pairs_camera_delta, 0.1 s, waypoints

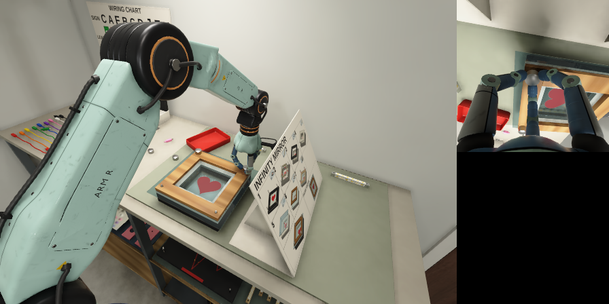R 62 54 767, -2 80 60, -76 38 -53, 20, tips 0 -20 145, 16 9 146, -14 7 146. Base. Camera 1445, 3 -79 -61

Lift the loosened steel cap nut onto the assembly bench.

position x=+0 y=-1 z=+0 rotation rx=+0.0 ry=-0.1 rz=-0.1 grip=-14 thumb thumb_x=+0 thumb_y=+12 thumb_z=-5 index index_x=-15 index_y=-11 index_z=-9 middle middle_x=+17 middle_y=-6 middle_z=-10 | base forward=+0 left=+0 turn_left=+0.0
